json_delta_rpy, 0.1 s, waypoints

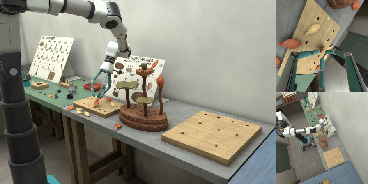R 441 -25 83, -50 -3 -87, -86 -6 50, 29, tips 0 -21 200, 18 10 200, -18 11 199. Base. Camera -303 -1208 543, 63 71 -31, 74 -68 -4

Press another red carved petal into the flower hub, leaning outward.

{"arm": {"position": {"x": -7.3, "y": -3.8, "z": -11.9}, "thumb": {"thumb_x": 0.0, "thumb_y": 0.2, "thumb_z": -0.3}, "index": {"index_x": -1.0, "index_y": -1.3, "index_z": -0.7}, "middle": {"middle_x": 0.0, "middle_y": 0.1, "middle_z": -0.1}}, "base": {"forward": 0.0, "left": 0.4, "turn_left": 0.0}}
